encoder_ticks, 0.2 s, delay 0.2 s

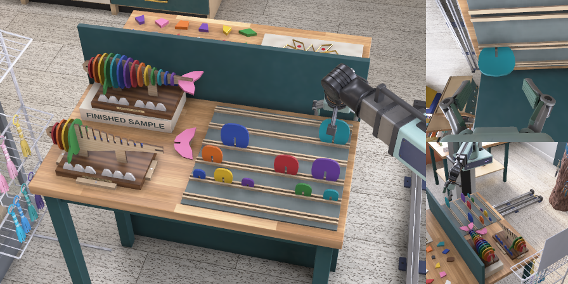R joints 40 91 40 40 -21 -73 52, 461 -453 120, 0 -45 -89, 100 1 0, 96. Torso joints 654. Base. Camera 412 955 1384, 20 -68 -70, -97 -25 -4
2508,3078,40,40,1810,1214,2643,96,654,0,0,2048

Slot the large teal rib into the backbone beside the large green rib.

2508,3051,40,40,1806,1239,2653,96,654,0,0,2048
